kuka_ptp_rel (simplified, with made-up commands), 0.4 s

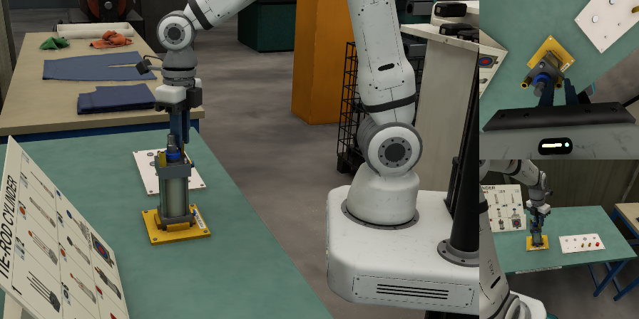R joints -5 9 114 1 56 -160, 489 43 187, 0 1 -100, -27 -96 -1, 19. Torso joints 474. Base. Camera 229 1040 573, 12 -91 -39, -99 -14 1

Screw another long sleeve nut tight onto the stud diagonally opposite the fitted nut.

PTP_REL {A1 -0.01, A2 0.16, A3 -0.11, A4 0.00, A5 0.11, A6 -0.44}
GRIP(6.8)
